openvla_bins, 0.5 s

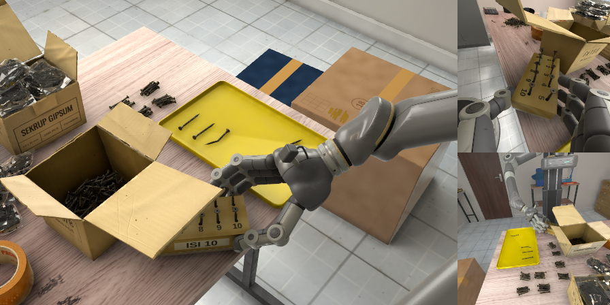R 11 109 866, -83 53 15, -36 -73 58, 77, tips 0 -46 177, 30 55 178, 0 55 178, -30 49 178. Camera 1487, 4 -70 -72

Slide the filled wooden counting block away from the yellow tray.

108 131 124 129 84 86 104 128 128 128 128 128 128 128 128 128 128 128 128
